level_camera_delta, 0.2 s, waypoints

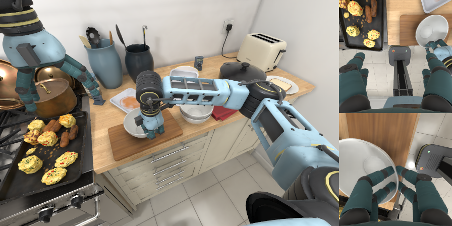R -66 426 324, -7 99 14, 58 16 -80, 0, tips 18 -8 129, 19 6 131, -19 7 131, -19 -7 130. L -248 205 267, 0 100 0, 91 0 40, 112, tips 19 66 131, 19 -66 131, -19 -66 131, -19 66 131. Camera 512, 0 71 70, 100 0 0

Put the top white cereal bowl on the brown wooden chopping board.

R500510500501500501500t501522488i500463468m499461466r499535474 L499500500
